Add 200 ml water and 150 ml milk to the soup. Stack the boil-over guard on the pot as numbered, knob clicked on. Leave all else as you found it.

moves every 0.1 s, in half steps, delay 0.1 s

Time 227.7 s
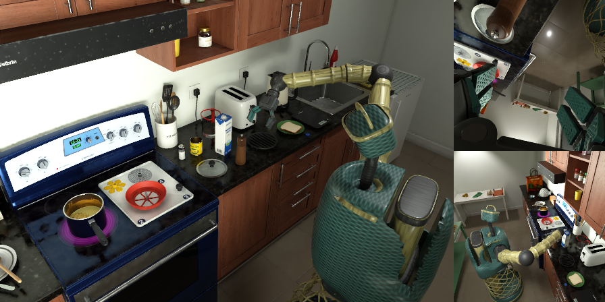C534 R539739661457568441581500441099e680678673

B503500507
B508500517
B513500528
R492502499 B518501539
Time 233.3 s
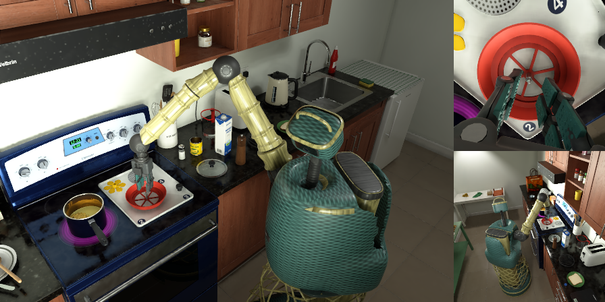C534 R405783591500600500596500472034e497650615

R500526500
R500532500
R500536500e480514499
R499538498e479514500
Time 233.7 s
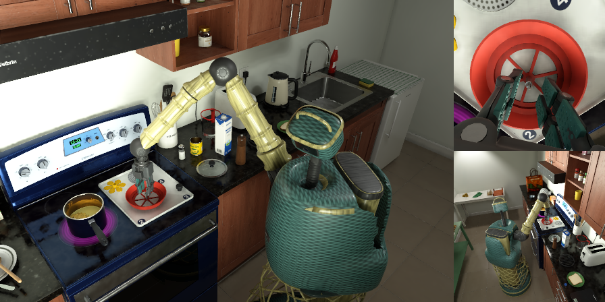C534 R405789591500600500596500472034e493652614

R500536500e479514497
R500530500e482512497
R502520499e489508499
R502512499e493504498
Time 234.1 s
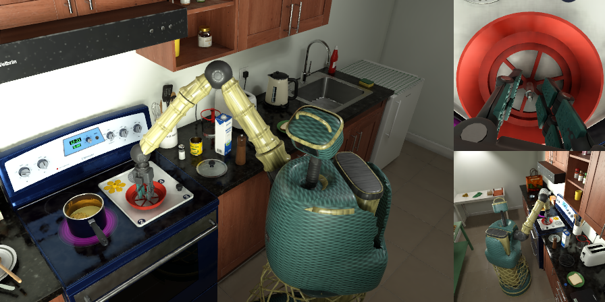C534 R405797591500600500596500472034e489655613

R502506499e496502498
hold
hold
R500498500500502500466
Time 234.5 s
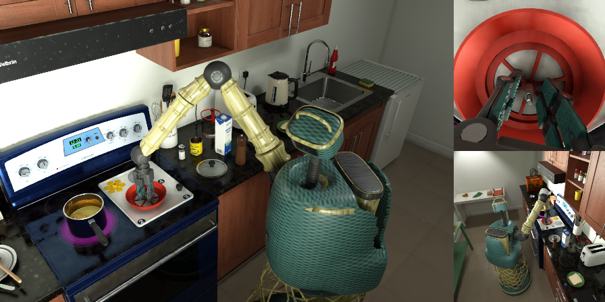C534 R405798591500600500596500472034e488656613

hold
hold
hold
hold
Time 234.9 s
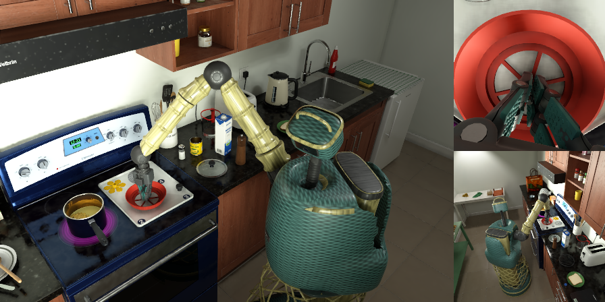C534 R405798591500600500596500471005e488656613

hold
hold
hold
R502496499
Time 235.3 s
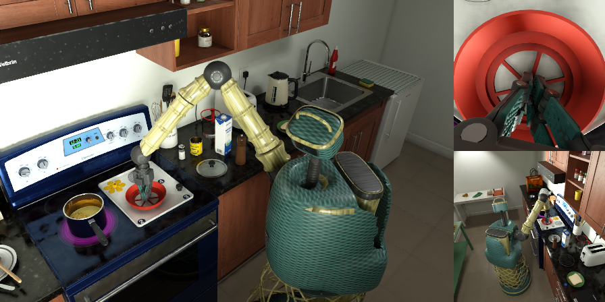C534 R405798591500600500596500471004e488656613

R502490499
R500480500
R499470498
R496458490e520488501
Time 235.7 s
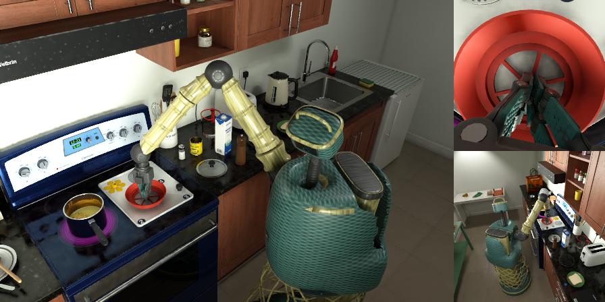C534 R405795591500600500596500471004e489655613

R493450480e519486497
R484442466e514484485
R475438450e508486472
R469434434e503488463
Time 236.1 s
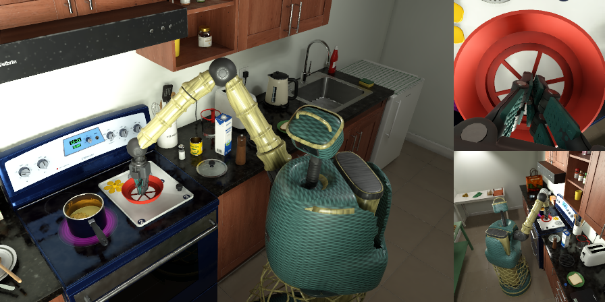C534 R403784585500600500596500471004e493652612

R464432422e497492457
R459432416e491496450
R454438413e484500448
R452448414e475506447
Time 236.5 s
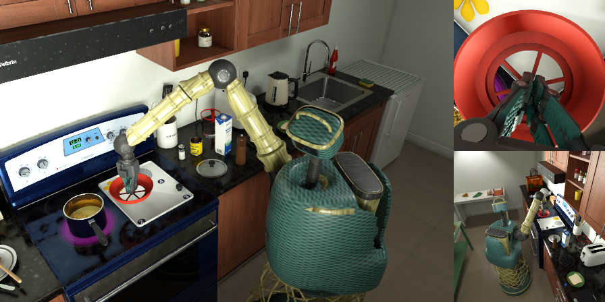C534 R394769569500600500596500471004e492650602

R450460419e471510448
R453474430e468516454
R456486440e467520459
R464496452e471520467
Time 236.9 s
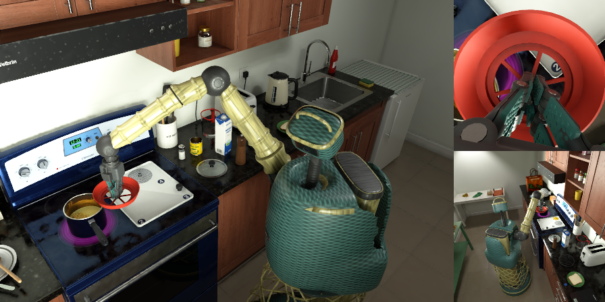C534 R383762552501600500596499471004e486652591

R471500464e478516474
R482502476e483512483
R488500486
hold
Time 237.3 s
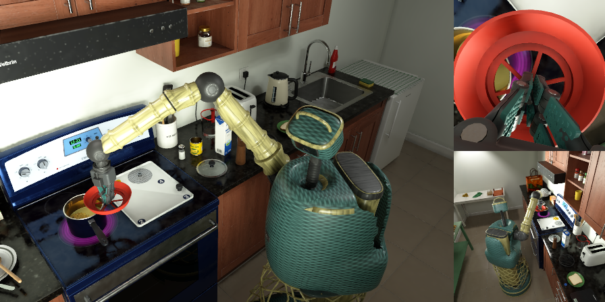C534 R377762545500600500596500471004e481656584

hold
R502498499
hold
hold
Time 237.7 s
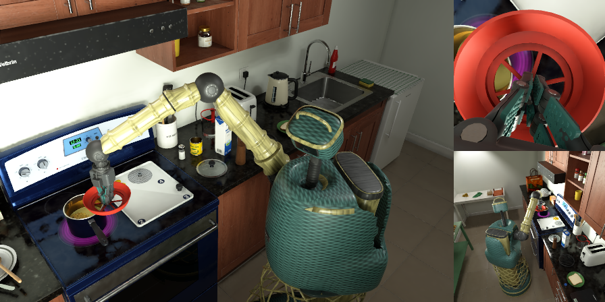C534 R377762545500600500596500471004e480656584

R496498501
R490498501
R483498502
R473496502
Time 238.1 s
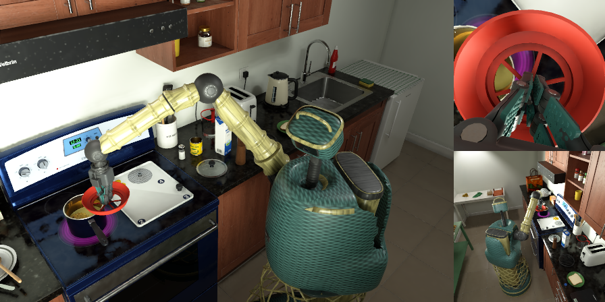C534 R376762545500600500596500471004e479657584

R463496503
R453498504
R444498506
R439500506e459540496
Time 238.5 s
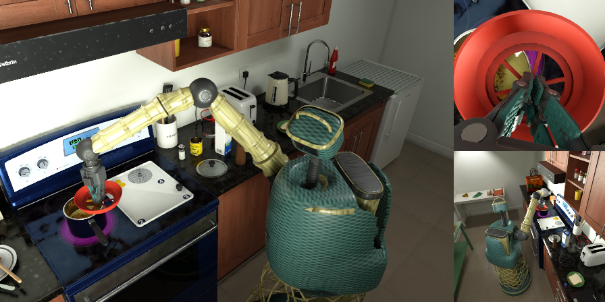C534 R367761546501600500596499471004e474661582

R437504507e456544495
R437510507e457546493
R449520505
R463532503
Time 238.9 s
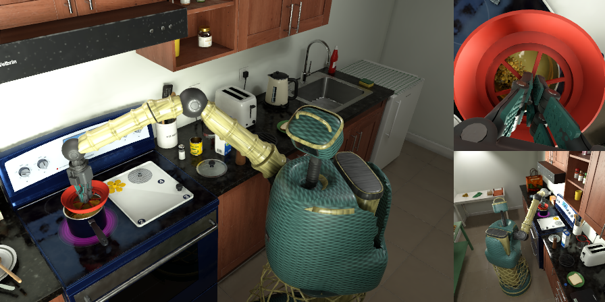C534 R353763548501600500596499471004e465671581

R483534502
R496532501
R503524500
R502516499
